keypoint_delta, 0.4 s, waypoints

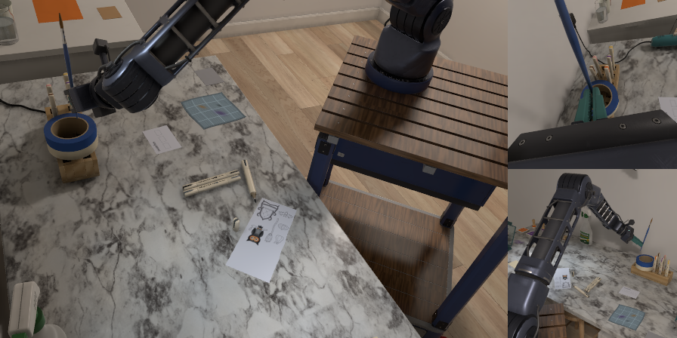R -309 611 817, -65 57 50, 67 11 73, 4. Camera 1565, 8 69 72, 99 -11 0

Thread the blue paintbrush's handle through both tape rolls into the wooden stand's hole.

R522473449555566466556570449
